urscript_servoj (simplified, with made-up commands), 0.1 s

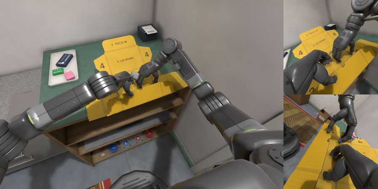R joints 47 28 -22 74 73 -96 -67, 526 -219 857, 1 1 -100, 5 100 1, 58, tips 16 10 124, 20 85 125, 4 82 125, -13 76 121, -28 77 110. L joints 65 15 -76 99 32 -64 77, 490 -123 901, 1 -40 -92, -97 23 -10, 51, tips 14 -15 124, 21 -80 125, 4 -80 125, -12 -81 122, -28 -83 109. Torso joints 284. Base. Head -19 49. Camera 93 -32 1368, 58 -21 -79, -32 -95 1
right: servoj([0.8270, 0.4876, -0.3913, 1.2997, 1.2818, -1.6778, -1.1628])
right: rq_move(100)
right: set_thumb([0.016, 0.010, 0.124])
right: set_index([0.020, 0.085, 0.125])
right: set_middle([0.004, 0.082, 0.125])
right: set_ring([-0.013, 0.076, 0.121])
right: set_little([-0.028, 0.077, 0.110])
left: servoj([1.1429, 0.2558, -1.3242, 1.7301, 0.5532, -1.1169, 1.3465])
left: rq_move(121)
left: set_thumb([0.014, -0.015, 0.124])
left: set_index([0.021, -0.080, 0.125])
left: set_middle([0.004, -0.080, 0.125])
left: set_ring([-0.012, -0.081, 0.122])
left: set_little([-0.028, -0.083, 0.109])
set_torso([0.284])
set_base([0.000, 0.000, 0.0000])
set_head([-0.3303, 0.8545])

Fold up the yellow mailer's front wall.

right: servoj([0.8117, 0.4878, -0.3972, 1.2842, 1.2720, -1.6674, -1.1807])
right: rq_move(108)
right: set_thumb([0.015, 0.011, 0.124])
right: set_index([0.021, 0.081, 0.125])
right: set_middle([0.004, 0.079, 0.125])
left: servoj([1.1454, 0.2568, -1.3593, 1.8326, 0.4459, -1.1530, 1.3452])
left: rq_move(125)
left: set_thumb([0.011, -0.016, 0.124])
